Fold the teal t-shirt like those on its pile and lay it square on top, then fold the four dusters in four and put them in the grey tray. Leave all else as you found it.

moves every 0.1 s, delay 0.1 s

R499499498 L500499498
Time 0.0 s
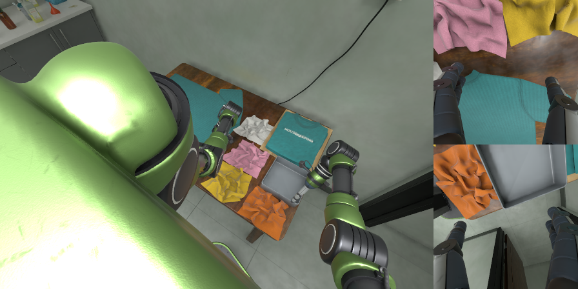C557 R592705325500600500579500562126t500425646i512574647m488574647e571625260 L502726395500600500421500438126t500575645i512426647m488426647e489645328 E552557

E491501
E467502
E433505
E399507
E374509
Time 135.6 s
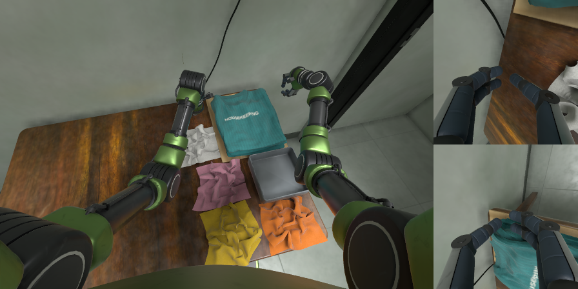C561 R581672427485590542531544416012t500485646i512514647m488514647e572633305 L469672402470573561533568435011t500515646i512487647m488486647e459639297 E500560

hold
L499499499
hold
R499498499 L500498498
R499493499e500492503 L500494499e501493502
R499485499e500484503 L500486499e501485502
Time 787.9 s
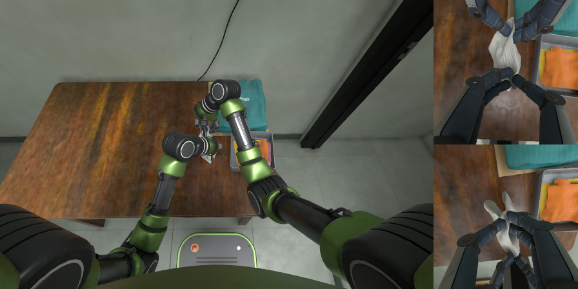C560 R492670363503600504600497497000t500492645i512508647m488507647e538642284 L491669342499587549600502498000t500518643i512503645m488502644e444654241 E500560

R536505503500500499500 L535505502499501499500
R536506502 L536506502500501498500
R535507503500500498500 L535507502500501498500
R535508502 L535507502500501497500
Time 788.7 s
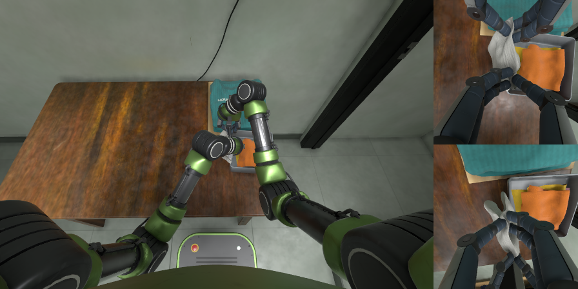C560 R514674365505600503600495497000t500492645i512508647m488507647e546644282 L513674344502588548600499497000t500518643i512503645m488502644e449653250 E500560

R528510500499500498500 L528511500499502497500
R526511500499500497500 L527511499499502497500
R526512500 L526512499499502497500
R525513499499500497500 L525512499499502496500
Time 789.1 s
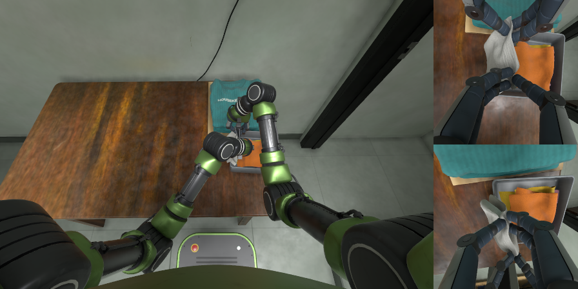C560 R523677365507600502600493497000t500492645i512508647m488507647e548645281 L522677345505588547600497495000t500518643i512503645m488502644e452653252 E500560

R524514499499501497500 L524514499499502496500
R522514499499500497500 L522514499499502496500
R522514499499500497500 L521514499
R520514499499500497500 L520513499500502497500
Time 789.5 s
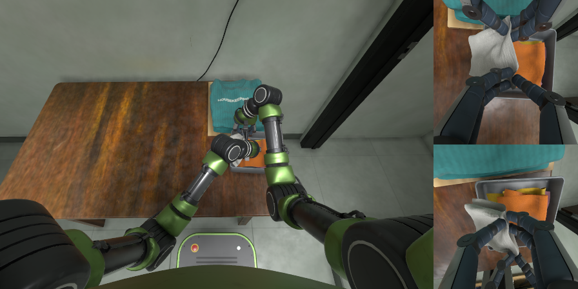C561 R532682365510599501599490497000t500492645i512508647m488507647e551645281 L531682345510588546599492493000t500518643i512503645m488502644e455652255 E500560

R519513500499500497500 L519513499500502497500
R518513500499500497500 L518513499499502496500
R517512500499500497500 L516513499
R516512499499500497500 L516513499499501497500
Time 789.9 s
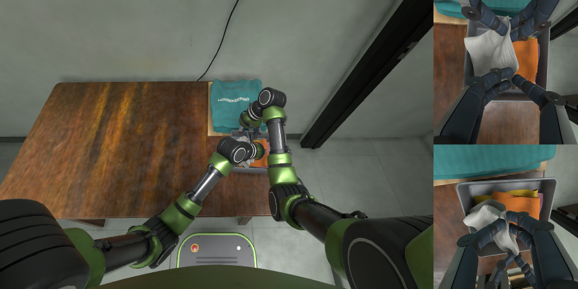C561 R538687365513599499599487497000t500492645i512508647m488507647e552645280 L537687345514588545599489491000t500518643i512503645m488502644e456652256 E500560

R515512499499500497500 L515513499499501497500
R514513499 L514512499499501497500
R513513499499500498500 L513512499499501497500
R512513499499500498500 L511513499499501498500
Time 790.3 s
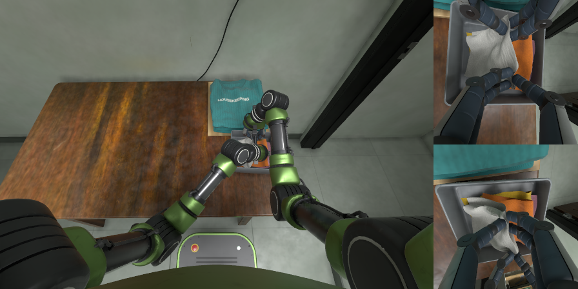C561 R543691365516599498599484497000t500492645i512508647m488507647e553645280 L542690345517588544599486490000t500518643i512503645m488502644e458652257 E500560

R511514499499500498500 L511514499500501498500
R510514500499500498500 L510514499500501498500
R508514500 L509515499500501498500
R507514500500500498500 L507514499
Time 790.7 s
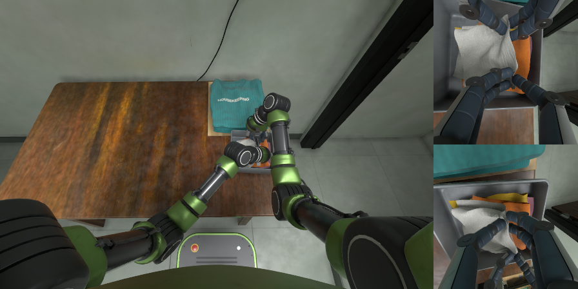C561 R547696365518598497598482498000t500492645i512508647m488507647e554645281 L546695345519588543598484489000t500518643i512503645m488502644e460651259 E500560

R506513499 L506513499500501499500
R505512499 L504512499500501499500
R503511499500500499500 L504511499
R502509499 L503509499
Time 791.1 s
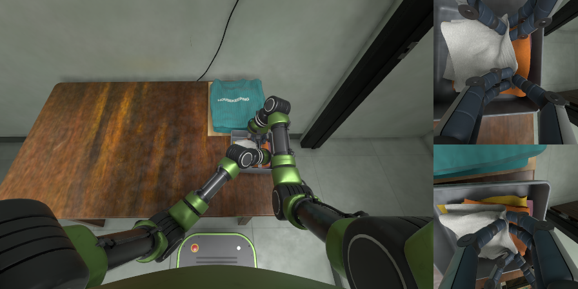C561 R549700365519598497598481498000t500492645i512508647m488507647e554645280 L548699345520588543598483489000t500518643i512503645m488502644e460651259 E500560

R501507500 L502507499
R501504500
L500502499
hold
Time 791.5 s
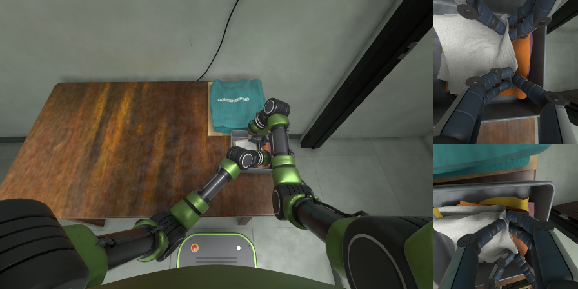C561 R549703366520598496598480498000t500492645i512508647m488507647e554645281 L549702345521588543598483488000t500518643i512503645m488502644e461651260 E500560

hold
hold
hold
R499499499
R498499499
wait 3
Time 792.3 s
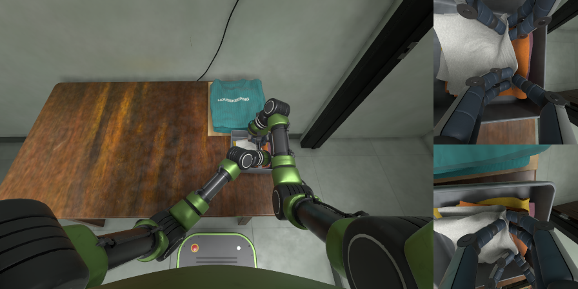C561 R549703366520598496598480498000t500492645i512508647m488507647e554645281 L549702345521588543598483488000t500518643i512503645m488502644e461651260 E500560

R499501499 L499501499t500489497i500508496m500506497
R499502499t500510495i500493497m500491496 L499502499t500492498i500501498m500500499
R499503499t500498498i500502499m500502498 L499503499t500496501i500489501m500489502
R499503500t500491500i500508500m500509499 L500503499t500500501i500482501m500482502
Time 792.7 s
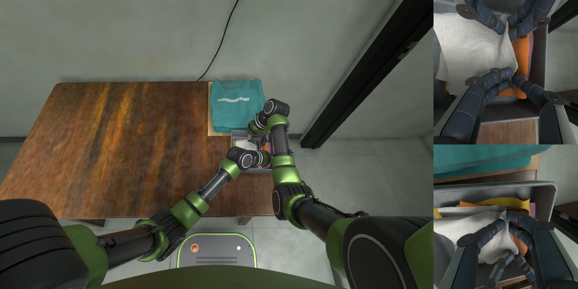C561 R549703366519598496598480498000t500492645i512508647m488508647e554645281 L549703345521588543598483488000t500517644i512500645m488499645e461651260 E500560

Rt500489500i500509500m500510499 Lt500502502i500481502m500482502
R500500499 Li500487501m500488501
R501499499t500496500 L500498500i500494501m500494501
R502497499 L501497500i500499500m500497501
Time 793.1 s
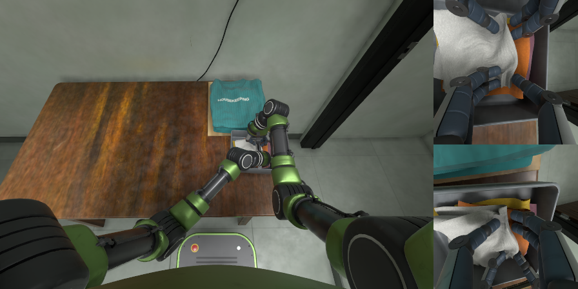C561 R549704366520598496598480498018t500481645i512517647m488517646e554645281 L549704345521588543598483488018t500518646i512483647m488484646e461651260 E500560

R503496499 L503496499
R504495499 L505495499
R506494499 L506494499
R507493499 L507493499m500501500
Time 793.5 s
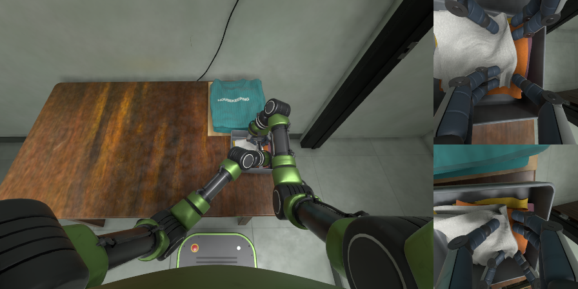C561 R551703366519598496598480498019t500482645i512517647m488518646e555645281 L550703345521588543598483488019t500518646i512483647m488482647e462650260 E500560

R508492499 L507493499m500501500
R507492499 L507492499
R507491499 L507491499
R507489499 L507489499
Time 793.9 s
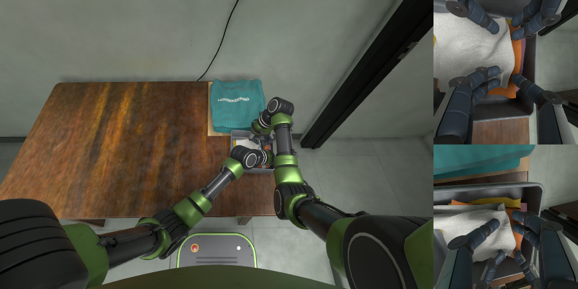C561 R553701366519598496598481498019t500482645i512517647m488518646e556645281 L552700345521588543598483488019t500518646i512483647m488483647e463650261 E500560

R506486499 L506486499
R504483499 L503483499
R502480499 L495479499
R500476499 L486476499
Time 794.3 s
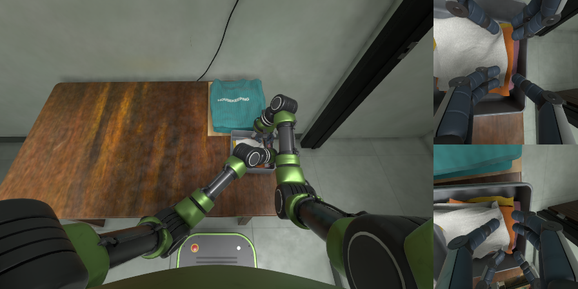C561 R555697366519598497598481498019t500482645i512517647m488518646e556645281 L554697345521588543598483488018t500518646i512483647m488483647e464650261 E500560

R497473499 L475474499
R494472499 L469473500
R491473499 L466473500
R489476499 L467476500
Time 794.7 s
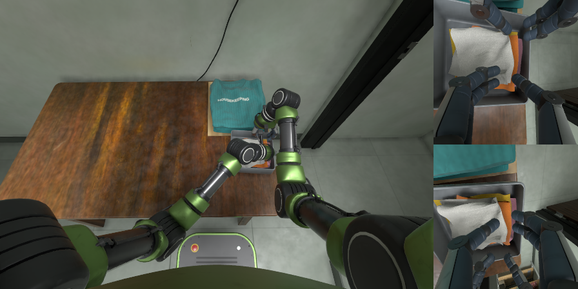C561 R554689366519598497598480498019t500482645i512517647m488518646e556645282 L547689345521588543598482488018t500518646i512483647m488483647e460651259 E500560

R491483499 L475483499
hold
hold
hold
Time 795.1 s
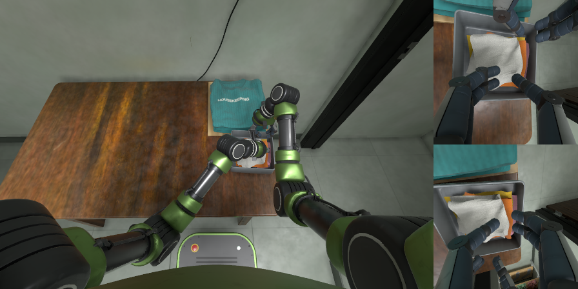C560 R552684365520598496598480498019t500482645i512517647m488518646e555644283 L540684345521588543598482488018t500518646i512483647m488483647e457652257 E500560

hold
R498498499 L494498498
R497497498501501500500 L488496497499499501500
R495496496502501500500 L480494496
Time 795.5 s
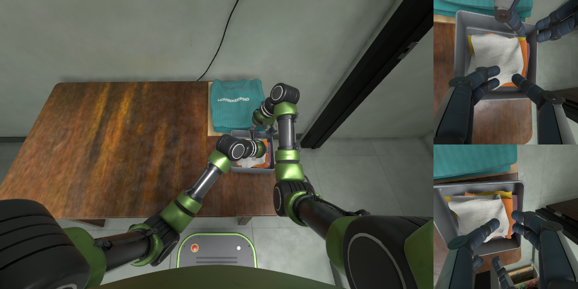C561 R551683365519598497598480498019t500482645i512517647m488518646e555644283 L538683344521588543598483488018t500518646i512483647m488483647e456652256 E500560

R494495494503501500500 L475492495498498502500
R492494493503500500500 L468491494497497502500
R491493491504500501500 L462490493497496502500
R488493490504501501500 L457490492496496502500
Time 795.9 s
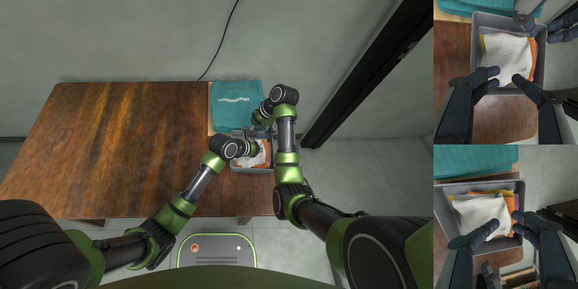C561 R549682364519598500598481497019t500482645i512517647m488518646e555646280 L530681343518589541598484491018t500518646i512483647m488483647e453653254 E500560

R486493488504501501500 L454491491496497503500
R484494487504501501500 L453491491496497503500
R485494487504501502500 L455493491497497503500
R489496490 L467495493
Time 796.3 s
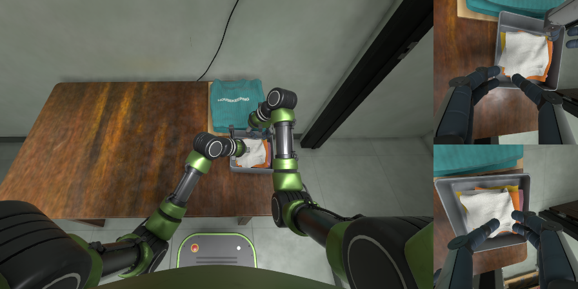C560 R545680361518598503598482495019t500482645i512517647m488518646e554647276 L517678341515591538599486495018t500518646i512483647m488483647e449653250 E500560

hold
L492499498
hold
hold
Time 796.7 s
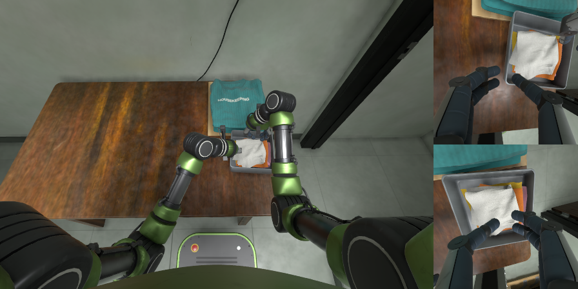C560 R543680360517598505598483494019t500482645i512517647m488518646e553648273 L510678340513592537599487497018t500518646i512483647m488483647e447654247 E500560

hold
R493498494501500500500t500491500i500509500m500509500 L485498496499499500500t500508500i500492500m500492500
R487496489503500501500t500482500i500518500m500518500 L470497494498498500500t500516500i500484500m500483500
R481495484504501502500t500476500i500524500m500524500 L457496492497497501500t500523500i500476500m500476500
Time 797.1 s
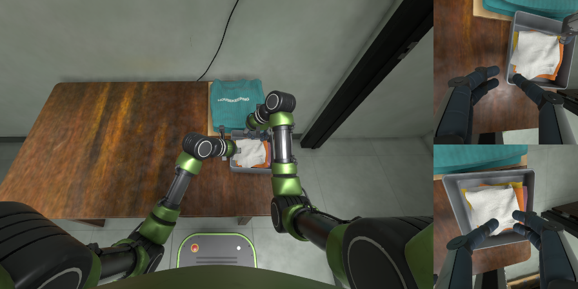C561 R542679358517598506598484494033t500474645i512524647m488524646e553649272 L507677339513592537599487498031t500525646i512477647m488477647e446654245 E500560

R479494482504501502500t500482500 L452496491497497501500t500519500i500480500m500480500
R476495480504502503500m500511500 L451497490497497501500
R475495480504501503500 L451497490497497501500
R473496478503502504500 L450498490497497501500
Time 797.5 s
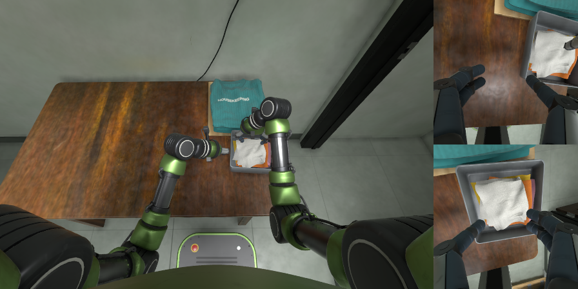C560 R535678353514598510599487492068t500457645i512542647m488542646e552651265 L492676337511593534599488501068t500543646i512458647m488458647e443654240 E500560

R472496477503501504500 L450497491497497501500
R470496475503502504500 L450497490497497501500
R468496474504502504500 L450497490497498501500
R467496473504502504500 L449498490497498502500
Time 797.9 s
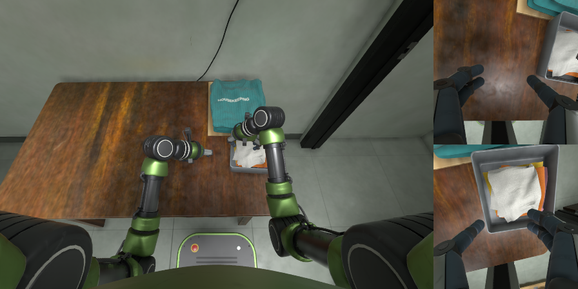C560 R527677347511599513599490490069t500456645i512542647m488543647e551652260 L478676334510594531599488504069t500544646i512457647m488457647e443654236 E500560

R466496471504501505500 L449498490497497502500
R464497470504501505500 L449498490497497501500
R463497469504501505500 L449498490498497501500
R462497469503502505500 L449499490498497501500
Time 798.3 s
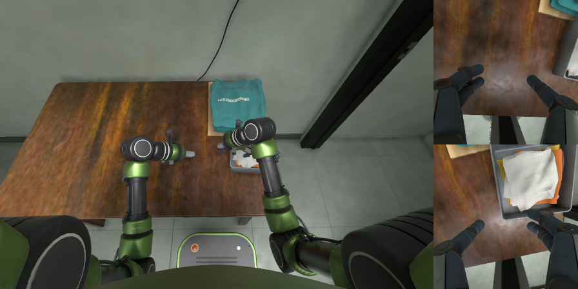C560 R516676338507598517599495488069t500456645i512542647m488543647e552653251 L462675332508595529599490507069t500544646i512457647m488457647e444654234 E500560

R463498469503502505500 L451499490498497501500
R465498471503502505500 L456499491
R468499474503501505500 L461499492498498501500
R474499478502501504500 L468499493
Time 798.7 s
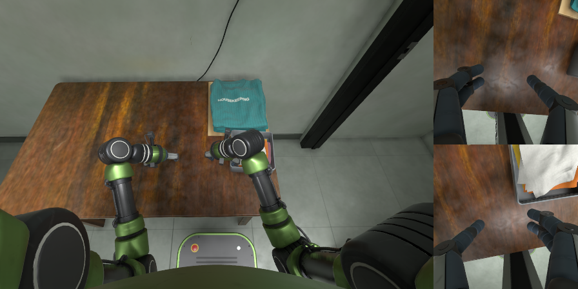C560 R503675328502598521599501486069t500456645i512542647m488543647e554654242 L445675329507596527599490510069t500544646i512457647m488457647e446654234 E500560

R479499482501500504500 L475499494
R487499488 L484500496499499500500
hold
hold
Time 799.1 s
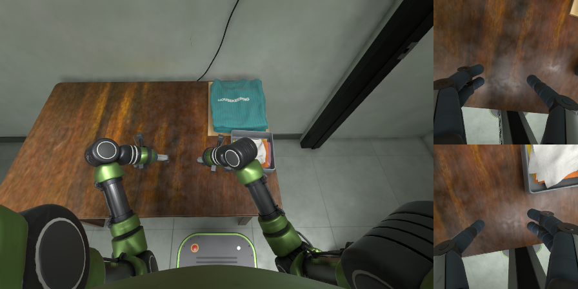C560 R497675324499598522599505485069t500456645i512542647m488543647e555654240 L439675327507596526599490511069t500544646i512457647m488457647e446654236 E500560

L499499499
hold
hold
hold
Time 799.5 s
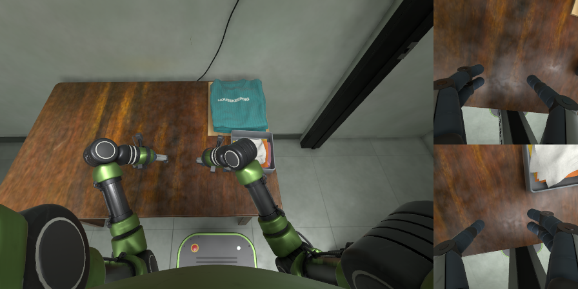C560 R497675324498598522599505486069t500456645i512542647m488543647e555654240 L438675327507596526599490511069t500544646i512457647m488457647e446654236 E500560

hold
R501500499
hold
hold
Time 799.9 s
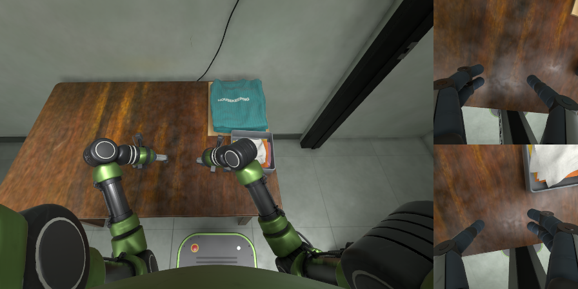C560 R497675324498598522599505486069t500456645i512542647m488543647e555654240 L438675327507596526599490511069t500544646i512457647m488457647e446654236 E500560

done
